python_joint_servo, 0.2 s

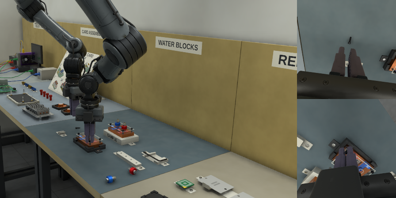R joints 34 18 -87 86 -63 -50 -90, 267 -40 49, -1 0 -100, -80 60 1, 6. L joints 49 42 -98 96 -53 -32 -48, 327 215 73, 0 0 -100, -4 -100 0, 12. Torso joints 646. Base. Camera -278 -1084 505, 59 76 -25, 79 -61 3
right.servo_j([0.595, 0.322, -1.517, 1.494, -1.106, -0.867, -1.566])
right.gripper.move(0.006)
left.servo_j([0.848, 0.741, -1.717, 1.669, -0.932, -0.566, -0.834])
left.gripper.move(0.012)
torso.move(0.646)
base.move(0.000, 0.000, 0.000)

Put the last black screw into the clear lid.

right.servo_j([0.492, 0.328, -1.370, 1.490, -1.122, -0.951, -1.176])
right.gripper.move(0.000)
left.servo_j([0.848, 0.740, -1.716, 1.668, -0.932, -0.566, -0.834])
